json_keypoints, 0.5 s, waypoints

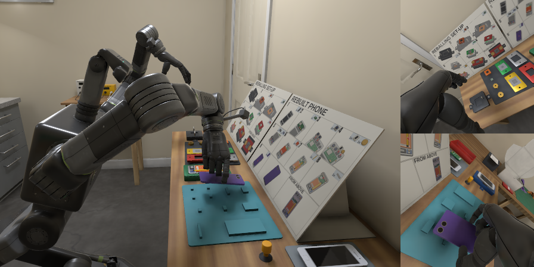R 532 -173 57, 0 0 -100, -2 -100 0, 33, tips 16 14 109, 16 81 110, 6 45 63, -10 43 56, -22 42 51. L 419 291 271, 0 0 -100, -100 0 0, 96, tips 15 12 123, 21 -106 124, 4 -106 125, -13 -107 122, -28 -104 102. Base. Camera 387 -841 419, 12 94 -31, 99 -13 0
{"right": {"points": [531.3, -173.3, 176.7, 532.2, -146.4, 56.8, 531.2, -199.8, 56.7], "thumb": [15.8, 14.3, 108.8], "index": [15.6, 80.6, 109.7], "middle": [6.1, 44.9, 62.6], "ring": [-10.0, 42.7, 56.0], "little": [-22.0, 41.9, 50.8]}, "left": {"points": [419.3, 291.4, 390.6, 361.0, 291.4, 270.8, 477.0, 291.3, 270.4], "thumb": [15.1, 12.0, 123.1], "index": [21.1, -105.7, 124.2], "middle": [4.0, -106.2, 125.3], "ring": [-12.5, -106.9, 121.5], "little": [-28.1, -104.4, 102.2]}, "base": [0.0, 0.0, 0.000]}

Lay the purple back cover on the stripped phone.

{"right": {"points": [513.2, -61.8, 174.8, 514.4, -41.7, 54.9, 513.4, -80.1, 54.6], "thumb": [15.9, 21.6, 107.1], "index": [16.6, 71.6, 107.7], "middle": [6.1, 44.5, 62.9], "ring": [-10.1, 43.0, 56.0], "little": [-21.6, 41.9, 50.7]}, "left": {"points": [419.4, 292.0, 390.9, 361.0, 291.9, 271.1, 477.0, 291.8, 270.8]}}
